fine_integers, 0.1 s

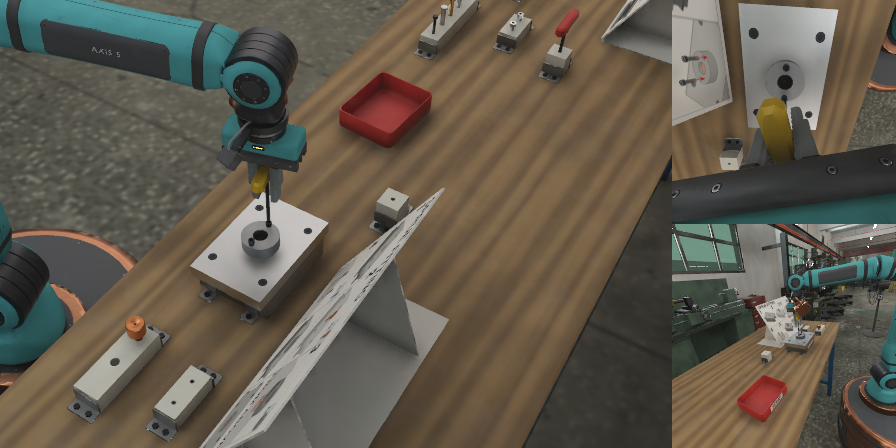R 456 362 160, -1 0 -100, -78 -63 1, 17. Camera 1228 -81 1041, -55 41 -73, 58 82 2
45572,36153,15990,28284,-13513,-75,1740

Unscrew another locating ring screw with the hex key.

45421,36039,15956,23146,-21237,0,87
